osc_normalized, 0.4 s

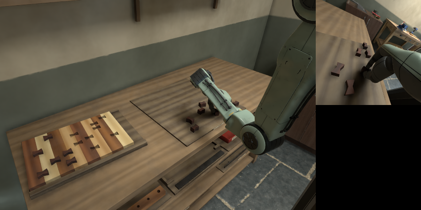R 387 -278 40, 8 -12 -99, -60 -80 5, 1, tips 20 41 148, 22 70 150, 8 52 85, -13 48 76. Base. Camera 38 557 649, 56 -61 -56, -74 -67 0

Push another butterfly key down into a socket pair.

[0.064, 0.095, 0.274, -0.001, -0.003, 0.077, 0.99, 0.000, 0.000, 0.000, 0.000, 0.000, 0.000, 0.000, 0.001, -0.024, 0.000, 0.004, -0.025, 0.000, 0.000, 0.000]
